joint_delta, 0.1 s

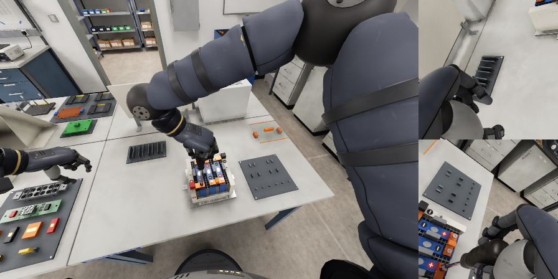R joints 123 -7 -116 94 123 -98 173, 403 6 304, -4 2 -100, 1 -100 -2, 22, tips 14 26 124, 24 62 125, 7 64 125, -10 43 56, -22 42 51. L joints 110 105 -112 122 97 -56 -21, 391 399 243, 0 0 -100, -82 58 0, 19, tips 15 -23 125, 16 -70 125, 6 -43 74, -10 -40 66, -21 -39 59. Torso joints 864. Base. Camera 132 -5 674, 67 -4 -74, -5 -100 0

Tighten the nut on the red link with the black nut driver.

R509497486495516509494485t502523493i498489496m499489496r500500499l501499501 L500496500500498500505499t500500500i500500500m500499500r500500500l500500500 B500500500
